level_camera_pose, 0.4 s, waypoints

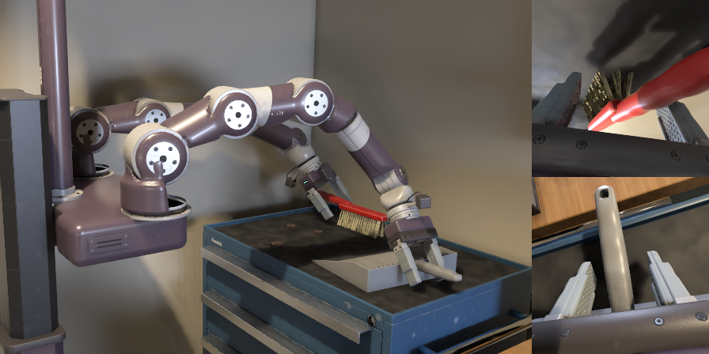R 339 447 1172, 28 78 -55, -88 -2 -47, 62. L 210 429 1653, 57 79 -21, 62 -25 74, 88. Camera 1435, 0 21 98, 100 -2 0
R585612543528578445412498453062 L552607663557579479562475574088

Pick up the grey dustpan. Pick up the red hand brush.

R585612543528578445412498453008 L552607663557579479562475574048
